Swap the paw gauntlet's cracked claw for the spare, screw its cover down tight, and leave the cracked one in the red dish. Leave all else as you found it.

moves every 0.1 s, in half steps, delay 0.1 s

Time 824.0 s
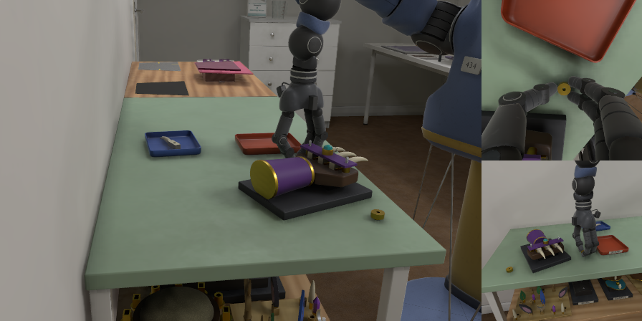C520 R535598528500600500586500552021t500479675i515522677m485522677e524467626

Rt500495501i500506501m500498501
Rt500494502i500507501
Rt500497502i500507501
Rt500499502i500506501m500498500
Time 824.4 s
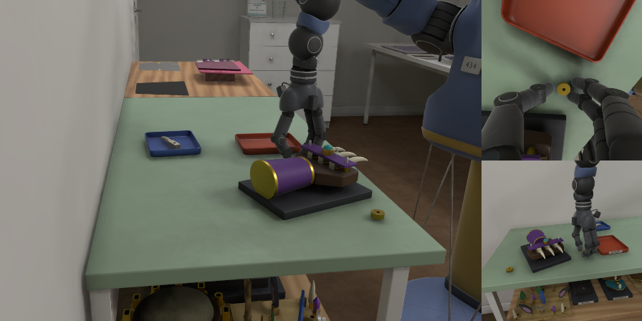C520 R535598528500600500586500552029t500473676i515529678m485521678e524467627

Rt500502502
Rt500503501m500499500
Rt500504500
Rt500504499
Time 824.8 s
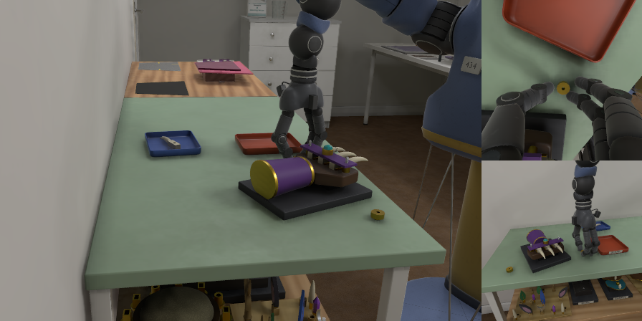C520 R535598527500600500586500552029t500475678i515533679m485520678e524467627

R504496500t500503498
R504484500t500501497
R502466499t500499498
R502446499t500498500i500501500m500501500
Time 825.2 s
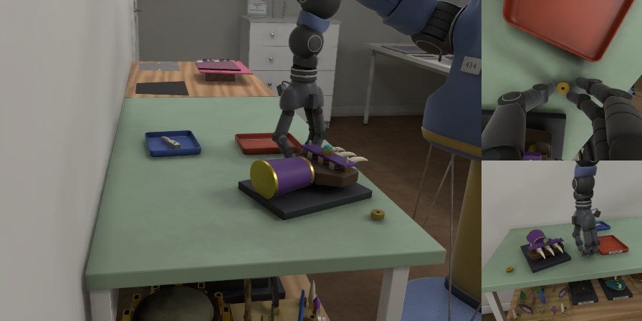C520 R535596528500600500586500552026t500478676i515533679m485520678e525465627

R504432498
R504428498e522462511
R502438499t500500501
R501454497
